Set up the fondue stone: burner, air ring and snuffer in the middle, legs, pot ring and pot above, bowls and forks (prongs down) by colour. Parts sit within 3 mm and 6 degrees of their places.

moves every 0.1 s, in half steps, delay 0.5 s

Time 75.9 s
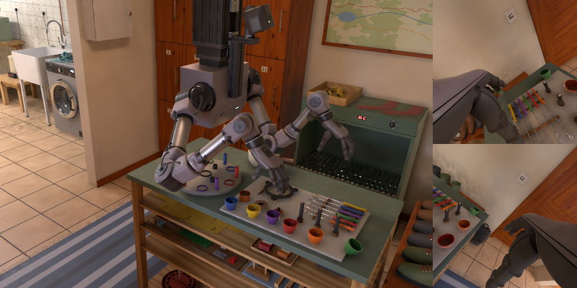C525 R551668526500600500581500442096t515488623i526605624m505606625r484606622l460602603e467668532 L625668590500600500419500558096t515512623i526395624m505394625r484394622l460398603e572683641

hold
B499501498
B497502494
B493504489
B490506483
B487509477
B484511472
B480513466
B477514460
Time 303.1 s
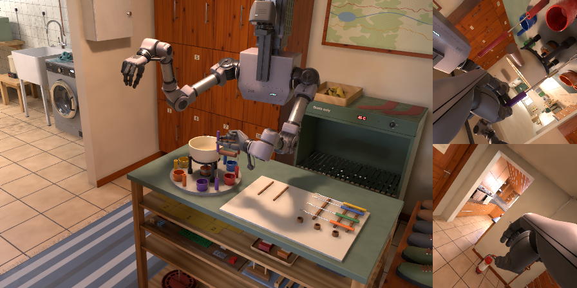C525 R414616639478589460469455416030t515525625i522569625m505570625r489540566l473538559e456655707 L509676626401501515485496401007t515464624i521441625m505441625r488457556l472459550e591690662

L502536496504500502500
L503540493
L502536492503500501500
L501532490
L501528490503500501500
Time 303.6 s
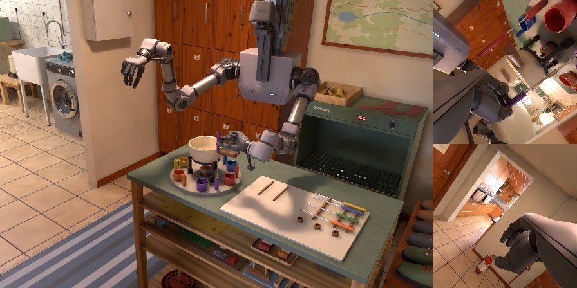C525 R414616639478589460469455416030t515525625i522569625m505570625r489540566l473538559e456655707 L509676626401500515485496401007t515464624i521441625m505441625r488457556l472459550e591691662

L499524491503498501500
L499522491502498499500
L498514494
hold
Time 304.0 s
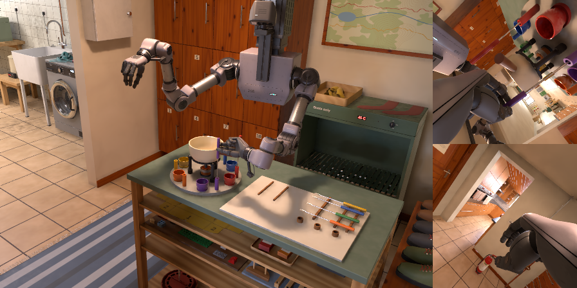C525 R414616639478589460469455416030t515525625i522569625m505570625r489540566l473538559e456655707 L510685624401499515485499401007t515464624i521441625m505441625r488457556l472459550e592691661

L500500500
hold
Lt502487496i499508498m500505498
Lt501495498i500503499m500502499
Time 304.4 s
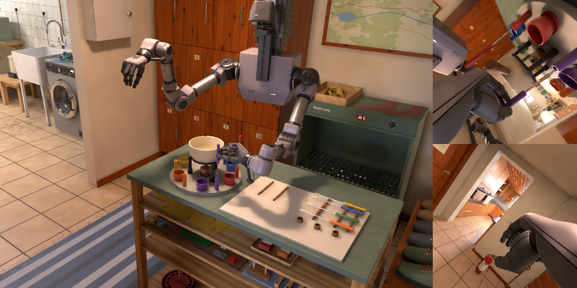C525 R414616639478589460469455416030t515525625i522569625m505570625r489540566l473538559e456655707 L510690622401499515485501401007t515464624i521441625m505442625r488457556l472459550e592690660

L500500500500498500500t500501500i500499500m500499500
hold
Li500499500m500499500
Lt500501500i500499500m500499500
Lt500503500i500497500m500497500
Lt500508500i501494500m500494500r500501503l500501502
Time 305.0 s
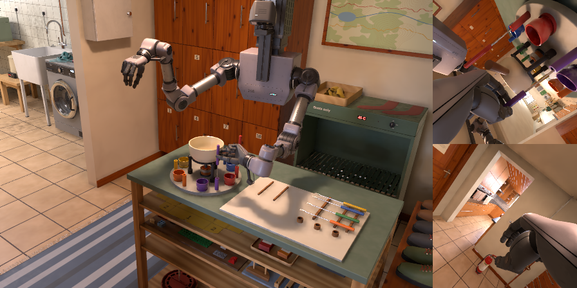C525 R414616639478589460469455416030t515525625i522569625m505570625r489540566l473538559e456655707 L510690622401499514486501401009t515465624i522441626m505441625r488457556l472459550e593690660

Lt500506500r500503506l500501504
Li500497500r500503507l500501504
Lr500502506l500501505
Lr500500504l500501504
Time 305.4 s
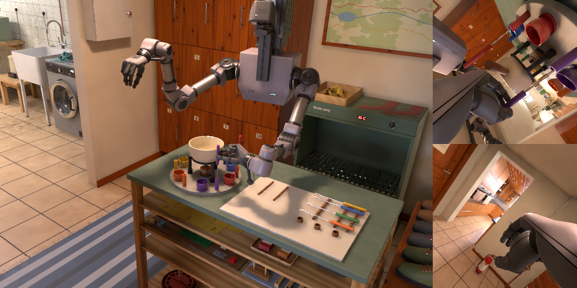C525 R414616639478589460469455416030t515525625i522569625m505570625r489540566l473538559e456655707 L510690622401499514486501401013t515467625i522438626m505439625r488457556l472459550e593690660

Lr500500503l500501504
Ll500501502
L504500499
L524498496500502500500
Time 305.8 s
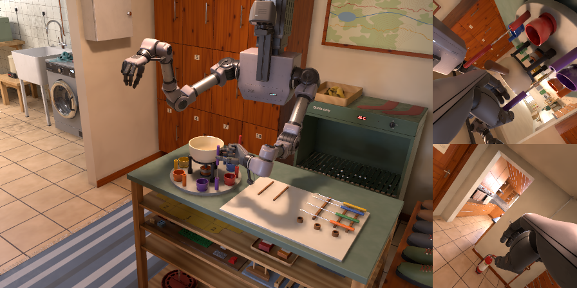C525 R414616639478589460469455416030t515525625i522569625m505570625r489540566l473538559e456655707 L510690622401499514486501401024t515472625i522433626m505434625r489460563l473461555e593690660

L543490493502502499500
L552472488504500499500
L551464486508494497500t500497500i500503500m500502500l500500501
L560484478519482492500t500496499i500503499m500502499
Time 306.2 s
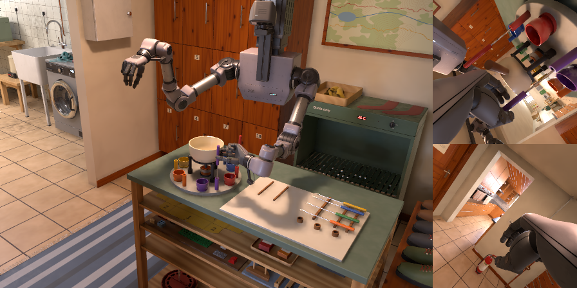C525 R414616639478589460469455416030t515525625i522569625m505570625r489540566l473538559e456655707 L510690622401499514486501401024t515473625i522433626m505434625r489460566l473462559e593690660

L570510471529472490500t501490498i500505499m500505499r500500498l500500499
L576522467534466490500t500499500i500501500m500501500r500500501l500501500
L579524463537464490500t500496499i500503500m500502500r500500499l500500499
L580526462538462489500t500504501i500499501m500499501r500500501l500500501
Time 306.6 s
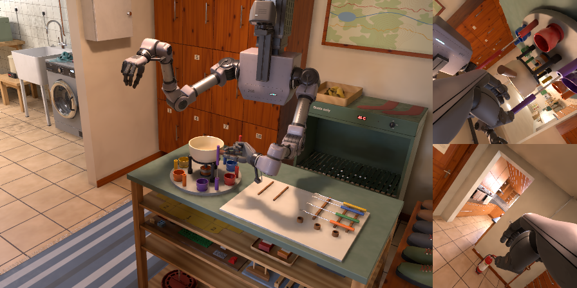C525 R414616639478589460469455416030t515525625i522569625m505570625r489540566l473538559e456655707 L520685620401500512488504401023t515472625i522434626m505434625r489460566l473462559e601692659

L577526461537462488500i500499500
L577526461537462488500
L579526463536462489500
L579526463536462489500
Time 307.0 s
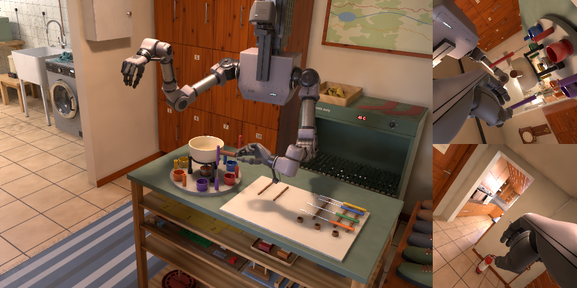C525 R414616639478589460469455416030t515525625i522569625m505570625r489540566l473538559e456655707 L536689612401508490512528405014t515467624i522438625m505437625r489460566l473463559e623698663

L576524462536464489500
L576524460536464489500
L576524460537462488500
L576524460537462488500
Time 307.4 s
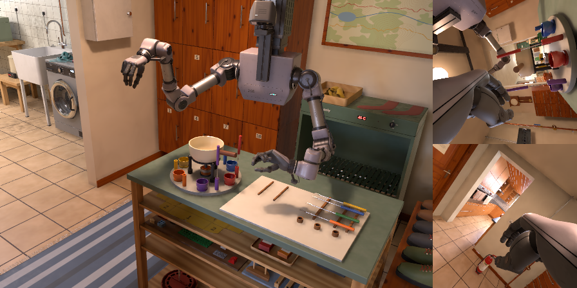C525 R414616639478589460469455416030t515525625i522569625m505570625r489540566l473538559e456655707 L554695603409524467541550424018t515469624i522437625m505437626r489460566l473462560e645697669

L574524459535462487500
L574524459535464487500
L577524457536462486500
L574524456536462486500
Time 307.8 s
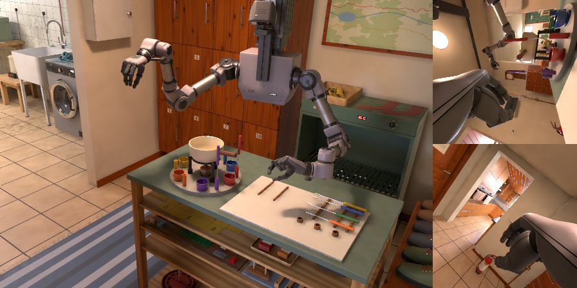C525 R414616639478589460469455416030t515525625i522569625m505570625r489540566l473538559e456655707 L571701593423543453563563455018t515470624i522437625m505437626r489460566l473462560e663690673

L574524456537462488500
L574524456535462487500
L578524454536462486500
L578526454536462486500
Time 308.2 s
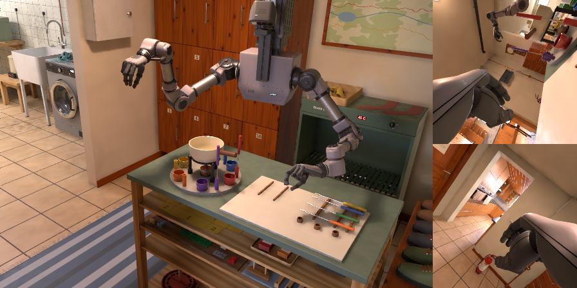C525 R414616639478589460469455416030t515525625i522569625m505570625r489540566l473538559e456655707 L588707584442564449577563492018t515470624i522437625m505437626r489460566l473462560e675682675

L575526454536462486500
L575526454536462486500
L576528452536462486500
L575528454536464486500
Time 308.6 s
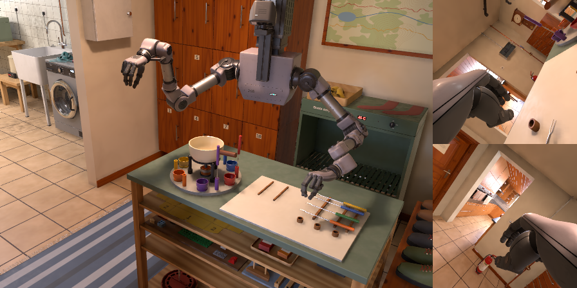C525 R414616639478589460469455416030t515525625i522569625m505570625r489540566l473538559e456655707 L606713575463582456579553530018t515470624i522437625m505437626r489460566l473462560e679679675

L566528459533466485500
L550530470524476489500
L531532482514484493500
L513524494507492496500
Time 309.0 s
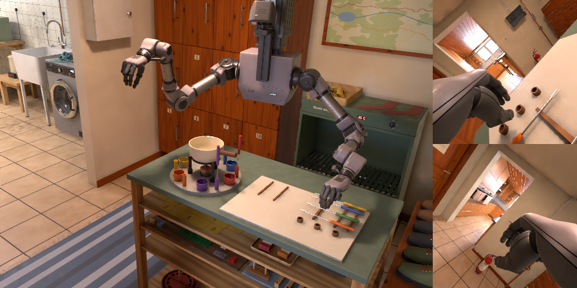C525 R414616639478589460469455416030t515525625i522569625m505570625r489540566l473538559e456655707 L623718566480594472570533563018t515470624i522437625m505437626r489460566l473462560e675679670

L502512499503498498500
L500504500
hold
hold
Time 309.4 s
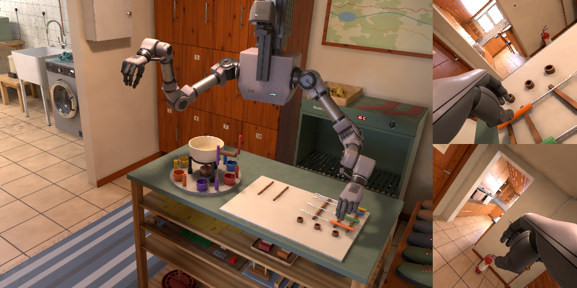C525 R414616639478589460469455416030t515525625i522569625m505570625r489540566l473538559e456655707 L635725560491599488558515580018t515470624i522437625m505437626r489460566l473462560e668681664

L500502500
L500514500
L500528500499498498500
L500532500
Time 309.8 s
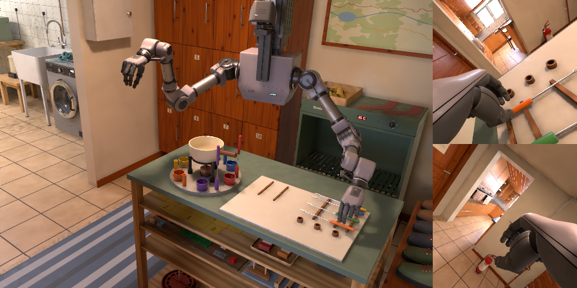C525 R414616639478589460469455416030t515525625i522569625m505570625r489540566l473538559e456655707 L635726559492599489558514580018t515470624i522437625m505437626r489460566l473462560e667682663

L500528500t500498500i500501500m500502500
L500516500t500495500i500504500m500506500
L500506500
L500502500t500495500i500505500m500506500
Lt500501500i500505500m500501499
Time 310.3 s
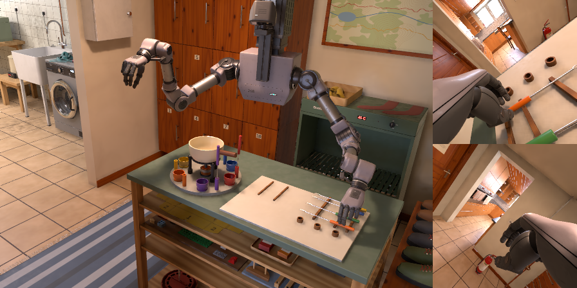C525 R414616639478589460469455416030t515525625i522569625m505570625r489540566l473538559e456655707 L635730559492599489557514581018t515470624i522437625m505437626r489460566l473462560e665684664

Li500503500
Lt500492498i500502499m500505498r500500499l500500499
Lt501484495i500504498m500508497r500500497l500500497
Lt502480493i500506497m500509496
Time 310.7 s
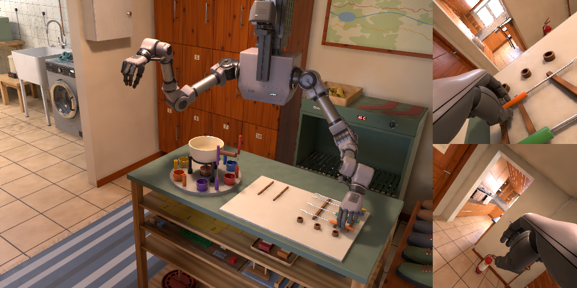C525 R414616639478589460469455416030t515525625i522569625m505570625r489540566l473538559e456655707 L635733559493599489557514581011t515466625i522440625m505441626r489460566l473462560e664685664

L500496500i499507497m500509496r500500497l500500497
L498478501i499508497r500500497l500500498
L493456504497504502500t501483494r500500497l500500498
L473446517485514503500r500500497l500500498
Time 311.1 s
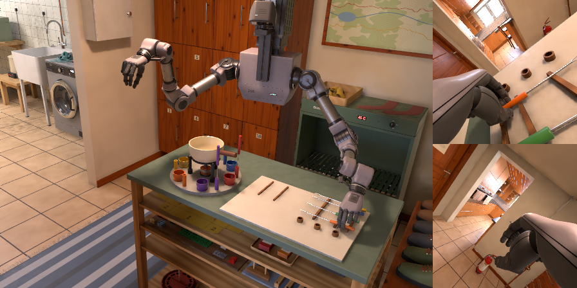C525 R414616639478589460469455416030t515525625i522569625m505570625r489540566l473538559e456655707 L635733559493599489557514581009t515466625i521442625m505443625r489460565l473462559e664685664

L450448530473524503500
L432452542466532506500r500499497l500499498
L425450546461536506500
L431456545463534505500
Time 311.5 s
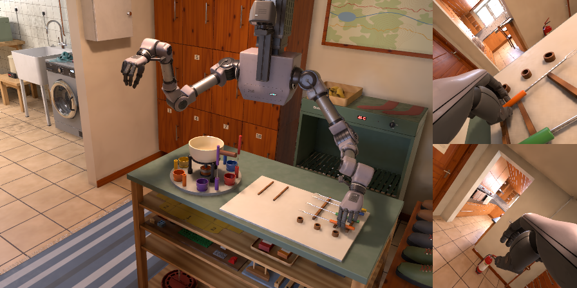C525 R414616639478589460469455416030t515525625i522569625m505570625r489540566l473538559e456655707 L635730560492599488557514581007t515464624i521441625m505443625r489460561l473462556e666683664

L439462538466530506500r500499499l500499498
L454470528474524505500
L469480518483516504500
L484490508m500510495r500499499l500499499
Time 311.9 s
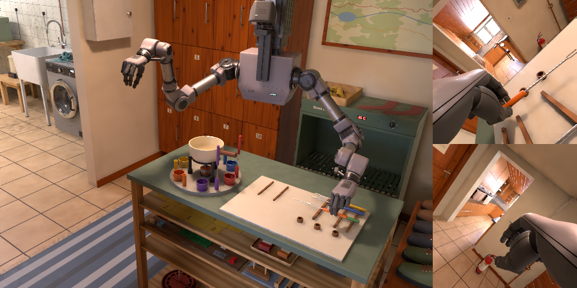C525 R414616639478589460469455416030t515525625i522569625m505570625r489540566l473538559e456655707 L623719566486594470571531563007t515464624i521442625m505443625r488459558l473462553e675681673

L495498503
hold
hold
B500500499
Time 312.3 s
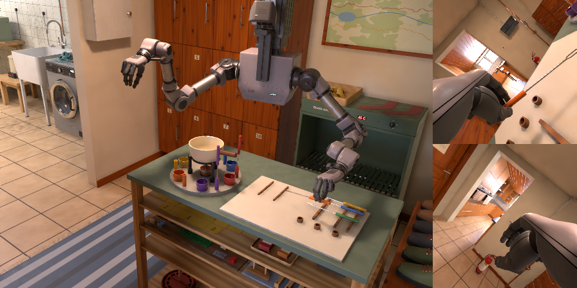C525 R414616639478589460469455416030t515525625i522569625m505570625r489540566l473538559e456655707 L611711573476585453580545539007t515464624i521442625m505443625r488458557l472461551e679680676

B502501492
B505503480
B509505465
B512507452
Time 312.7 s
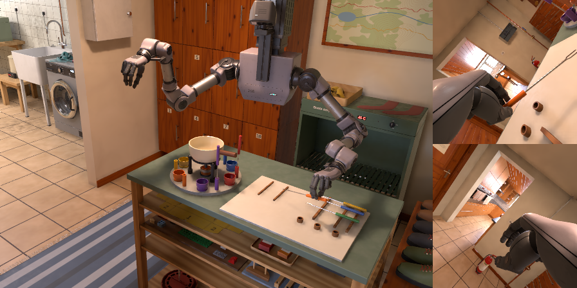C525 R414616639478589460469455416030t515525625i522569625m505570625r489540566l473538559e456655707 L609710574474584452581546537007t515464624i521442625m505443625r488457556l472460551e679680677

B516509441
B518509434
B519510428
B519510426
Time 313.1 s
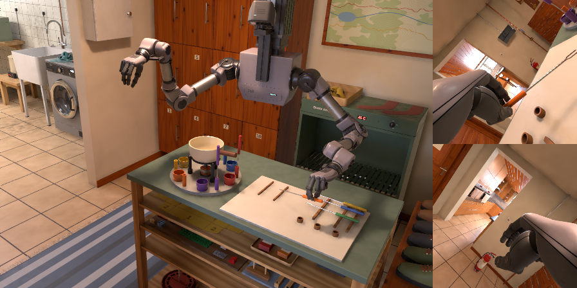C525 R409616646476589461465455418030t515525625i522569625m505570625r489540566l473538559e454655712 L600710570472584453583546532007t515464624i521442625m505443625r488457556l472460551e675680669

L500500500 B518510429
B517509434
B515508442
B512506453
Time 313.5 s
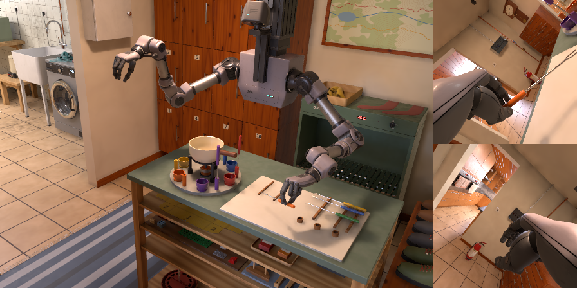C525 R393616672469589466449454427030t515525625i522569625m505570625r489540566l473538559e451655728 L566710559463584460587546516007t515464624i521442625m505443625r488457556l472460551e659680642

B509505466
B505503479
hold
hold
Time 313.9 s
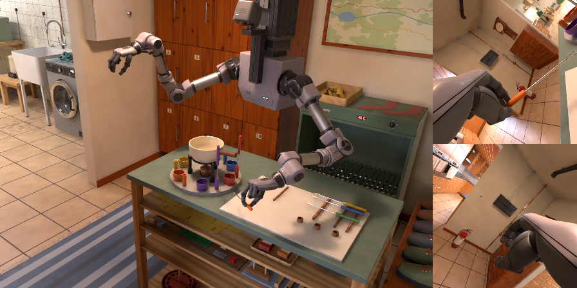C525 R383616701463589473436454438030t515525625i522569625m505570625r489540566l473538559e451655745 L530710556456584468589546498007t515464624i521442625m505443625r488457556l472460551e638680618

hold
hold
hold
L487494509493506504500
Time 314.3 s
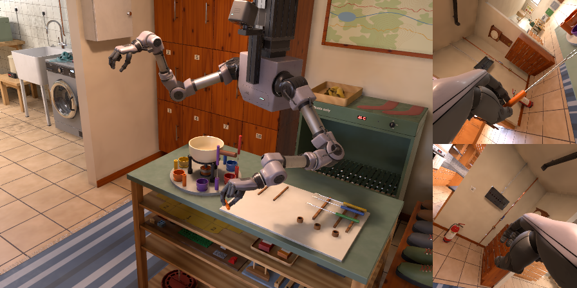C525 R381616712461589476431454443030t515525625i522569625m505570625r489540566l473538559e452655750 L517710557454584472588546491007t515464624i521442625m505443625r488457556l472460551e629680611

L470486520488514510500
L451476532483522514500
L440470539476526518500
L430466546471530521500
L427462550470534524500
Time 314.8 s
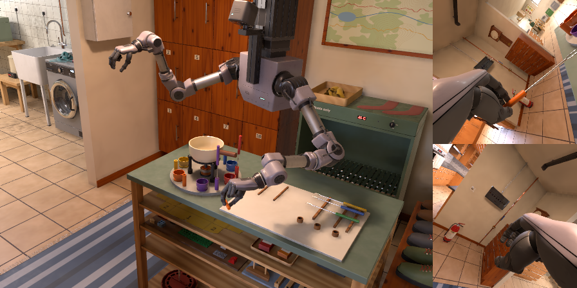C525 R381616712461589476432455443030t515525625i522569625m505570625r489540566l473538559e452655750 L517710557453584471588546491007t515464624i521442625m505443625r488457556l472460551e629680612

L430456550470536524500t502484494
L435452554469536522500
L442448557469536522500
L452444558470536524500
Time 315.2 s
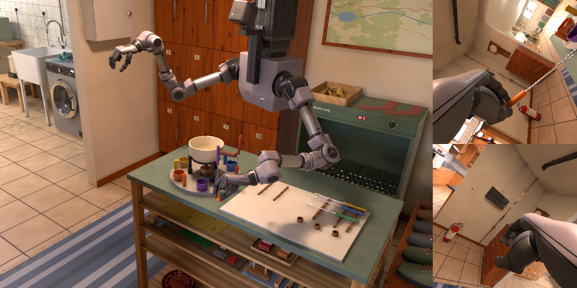C525 R381616712461589476432455443030t515525625i522569625m505570625r489540566l473538559e452655750 L505704565439572468579553468007t515464624i521442625m505443625r488457556l472460551e621687614

L457438559470536524500
L461436561469536522500
L463440565468536524500
L468446568470536524500
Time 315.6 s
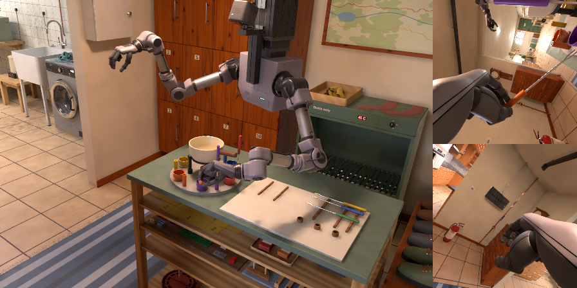C525 R381616712461589476432455443030t515525625i522569625m505570625r489540566l473538559e452655750 L490694576420553472557554438007t516465624i521442625m505443625r488457556l472460551e608691615

L473458572472536523500
L477470577469534522500
L481482589468536524500
L486490595469536522500
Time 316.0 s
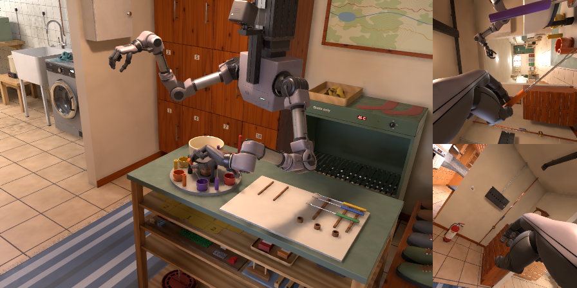C525 R381616712461589476432455443030t515525625i522569625m505570625r489540566l473538559e452655750 L480679590406532485528543414007t516465624i521442625m505443625r488457556l472460551e597692614

L490498590473534520500
L491504582474530519500
L494516561481522515500
L497524540487516509500
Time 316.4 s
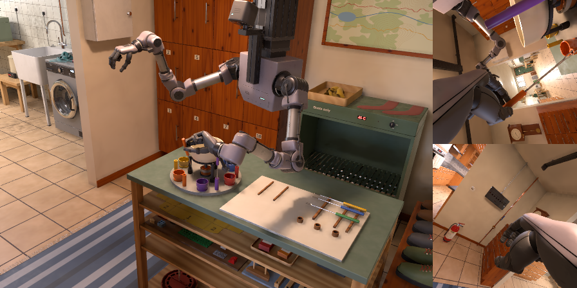C525 R381616712461589476432455443030t515525625i522569625m505570625r489540566l473538559e452655750 L474670608401513505498524403007t516465624i521442625m505443625r488457556l472460551e584694619

L499520520493508504500
L499510506
hold
hold
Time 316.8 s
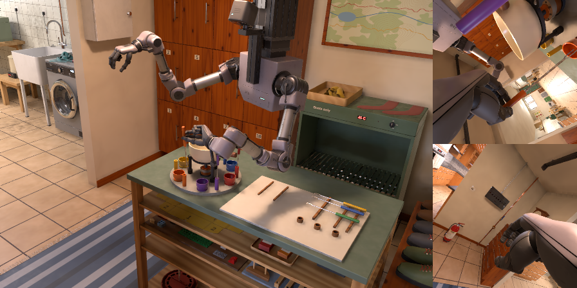C525 R381616712461589476432455443030t515525625i522569625m505570625r489540566l473538559e452655750 L472670627404501527473501404007t516465624i521442625m505443625r488457556l472460551e574698628

L499500498
hold
hold
L499500496
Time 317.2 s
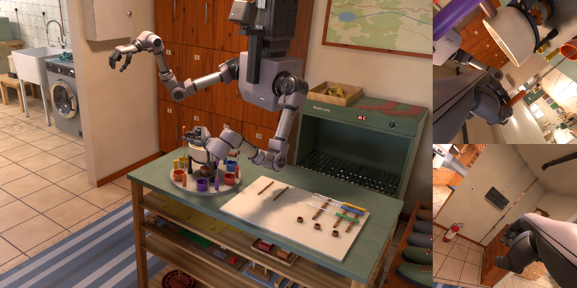C525 R381616712461589476432455443030t515525625i522569625m505570625r489540566l473538559e452655750 L471673631405499532468496405007t516465624i521442625m505443625r488457556l472460551e573699631

L499502491
L497502488
L498502489
L498502494
L499502498t500484495m500510495
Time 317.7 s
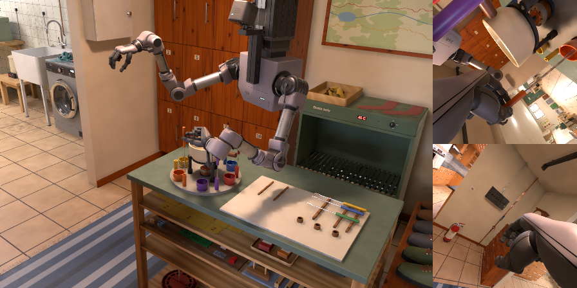C525 R381616712461589476432455443030t515525625i522569625m505570625r489540566l473538559e452655750 L471673631405499532468496405007t516465624i521442625m505443625r488457556l472460551e573698631

L500504500
L500508500
L500512500
L500512500
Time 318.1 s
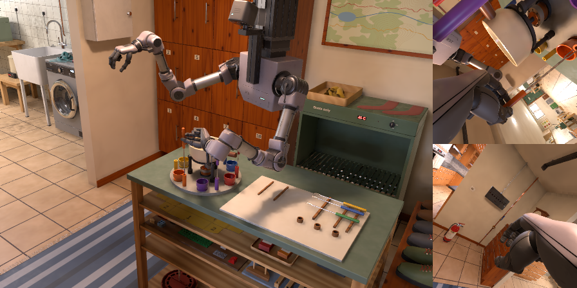C525 R381616712461589476432455443030t515525625i522569625m505570625r489540566l473538559e452655750 L471674629405499532468496405007t516465624i521442625m505443625r488457556l472460551e573698629

L500500500
hold
Lt503483494
hold
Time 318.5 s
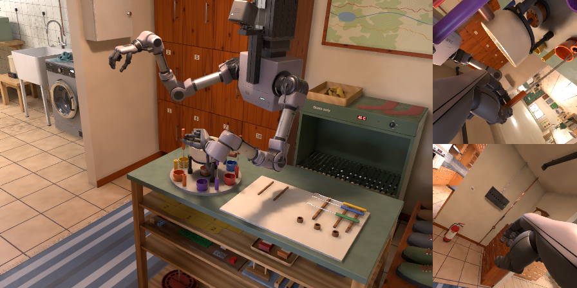C525 R381616712461589476432455443030t515525625i522569625m505570625r489540566l473538559e452655750 L471675629405499532468496405007t515465624i521442625m505443625r488457556l472460551e573698629

hold
hold
L502494499
L502490499
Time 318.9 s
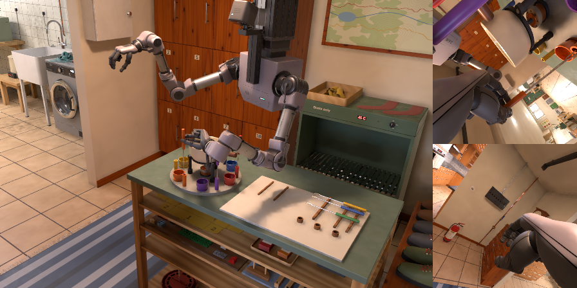C525 R381616712461589476432455443030t515525625i522569625m505570625r489540566l473538559e452655750 L471675629405499532468496405007t514465624i521442625m505443625r488457556l472460551e573698629

L500492500
L498494501
hold
L500498500
